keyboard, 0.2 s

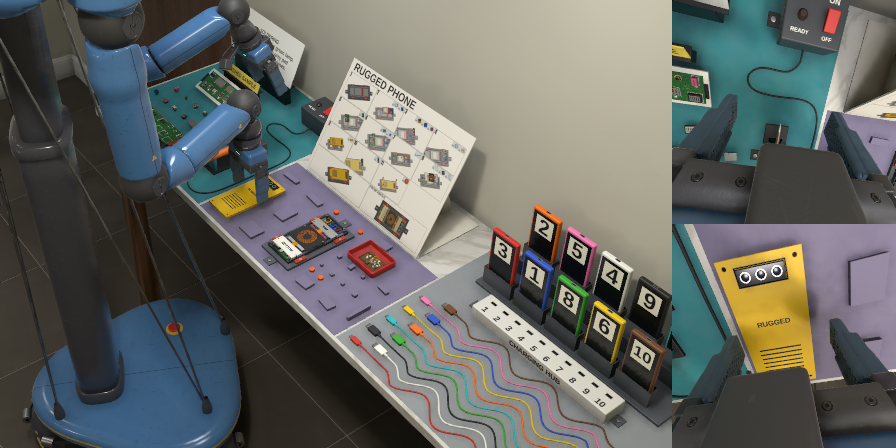R -204 1391 1785, 0 100 -1, 60 -1 -80, 92. L -167 1267 2048, 32 94 12, 60 -11 -79, 94. Base. Camera 2235, 0 65 76, 100 0 0

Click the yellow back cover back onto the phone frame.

R> a7 f5 w4
